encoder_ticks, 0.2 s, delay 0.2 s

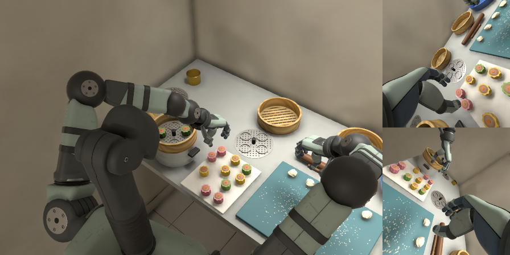R joints 142 21 -9 91 -41 -32 -54, 551 -221 161, 7 12 -99, 50 86 14, 34, tips 13 16 105, 18 63 105, 4 63 105, -11 62 102. L joints 136 16 43 104 31 -2 -25, 544 57 137, -1 1 -100, -92 40 1, 44, tips 13 -11 104, 20 -67 105, 5 -67 105, -8 -34 56. Torso joints 629. Base. Camera -178 -291 1022, 60 36 -72, 46 -89 -7
3660,2291,1946,3079,1584,1685,1429,34,13,16,105,18,63,105,4,63,105,-11,62,102,3594,2231,2533,3233,2402,2020,1761,44,13,-11,104,20,-67,105,5,-67,105,-8,-34,56,629,0,0,2048

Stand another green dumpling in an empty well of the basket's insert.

3661,2291,1946,3079,1584,1685,1430,34,13,16,105,17,62,105,4,62,105,-11,63,102,3486,2143,2537,3127,2286,1993,1611,44,13,-11,104,20,-67,105,5,-67,105,-8,-34,55,629,0,0,2048
